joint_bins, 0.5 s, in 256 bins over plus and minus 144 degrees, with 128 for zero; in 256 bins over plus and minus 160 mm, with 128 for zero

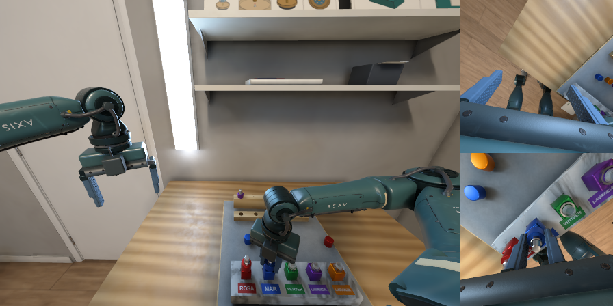R joints 89 69 -101 136 -99 82 -58, 311 -247 99, 0 0 -100, -82 -58 0, 27. L joints 110 19 -92 79 -72 99 -119, 491 62 305, 0 0 -100, 0 -100 0, 110. Torso joints 433. Base. Camera 113 -38 546, 84 -37 -40, -41 -91 0

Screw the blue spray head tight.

125 128 131 128 128 129 180 49 128 128 128 128 128 128 128 255 128 128 128 128
